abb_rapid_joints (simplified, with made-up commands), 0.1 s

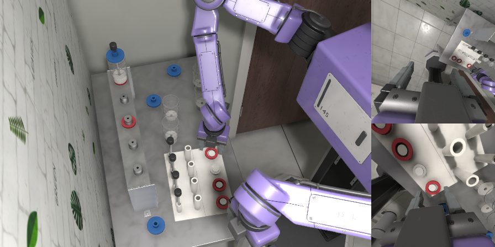R joints 113 50 26 127 -94 -53 40, 346 -245 809, 0 0 -100, 76 -65 0, 54. L joints 147 26 46 93 -12 -97 72, 494 143 1184, 0 0 -100, 0 -100 0, 94. Torso joints 794. Base. Camera 719 317 2020, -24 -48 -85, -90 44 0
T_ROB_R: MoveAbsJ [112.7,50.3,26.3,126.7,-94.2,-52.6,40.1], v10, fine, tool0;
T_ROB_R: g_MoveTo 54.2;
T_ROB_L: MoveAbsJ [146.8,26.2,45.9,93.3,-11.7,-97.0,72.1], v10, fine, tool0;
T_ROB_L: g_MoveTo 94.0;
Set_torso [793.7];
Set_base [0.0,0.0,0.0];

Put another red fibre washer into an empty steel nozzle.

T_ROB_R: MoveAbsJ [110.8,49.6,26.4,125.5,-95.8,-51.5,40.4], v80, fine, tool0;
T_ROB_L: MoveAbsJ [146.8,26.2,45.9,93.2,-11.7,-97.0,72.1], v10, fine, tool0;
Set_base [0.2,0.0,0.0];
